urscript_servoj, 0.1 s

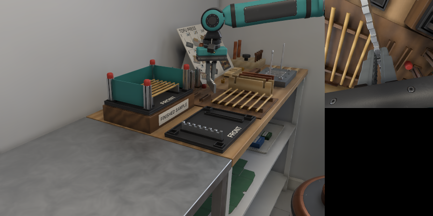R joints -34 3 96 0 81 75, 581 347 114, 0 0 -100, 66 75 0, 8. Base. Camera -117 1295 439, 67 -65 -36, -70 -71 -1
servoj([-0.5900, 0.0481, 1.6799, -0.0045, 1.4125, 1.3130])
rq_move(238)
set_base([0.000, 0.000, 0.0000])

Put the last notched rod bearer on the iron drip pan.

servoj([-0.6375, 0.0203, 1.7307, -0.0005, 1.3921, 1.1417])
rq_move(255)
